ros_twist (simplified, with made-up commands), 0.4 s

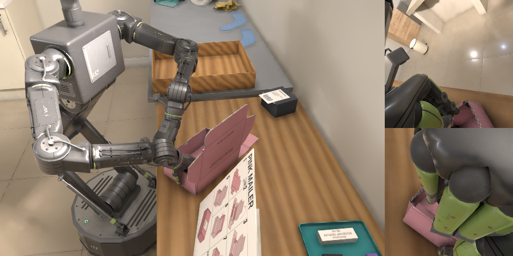R 502 -185 809, -3 -7 -100, 29 96 -7, 14, tips 15 29 125, 22 60 124, 6 58 122, -13 61 122, -27 63 109. L 443 -162 879, 21 2 -98, 30 95 8, 0, tips 12 -41 118, 24 -45 124, 2 -51 125, -12 -51 122, -26 -52 109. Base. Camera 855 -857 1639, -33 71 -62, 92 39 -3

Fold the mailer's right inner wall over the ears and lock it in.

right_twist: {linear: {x: -0.001, y: 0.000, z: 0.001}, angular: {x: 0.00, y: 0.00, z: 0.00}}
right_gripper: {position: 0.004}
right_thumb: {thumb_x: 0.001, thumb_y: 0.029, thumb_z: -0.009}
right_index: {index_x: -0.003, index_y: -0.005, index_z: -0.002}
right_middle: {middle_x: -0.004, middle_y: 0.010, middle_z: 0.006}
right_ring: {ring_x: 0.000, ring_y: -0.007, ring_z: -0.002}
right_little: {little_x: 0.000, little_y: -0.010, little_z: 0.000}
left_twist: {linear: {x: 0.000, y: 0.002, z: 0.009}, angular: {x: 0.00, y: 0.00, z: 0.00}}
left_gripper: {position: 0.000}
left_thumb: {thumb_x: 0.000, thumb_y: -0.001, thumb_z: 0.003}
left_index: {index_x: -0.001, index_y: 0.003, index_z: 0.001}
left_middle: {middle_x: 0.002, middle_y: 0.003, middle_z: -0.001}
left_ring: {ring_x: 0.000, ring_y: 0.000, ring_z: 0.000}
left_little: {little_x: 0.000, little_y: 0.000, little_z: 0.000}
cmd_vel: {linear: {x: 0.000, y: 0.000}, angular: {z: 0.000}}
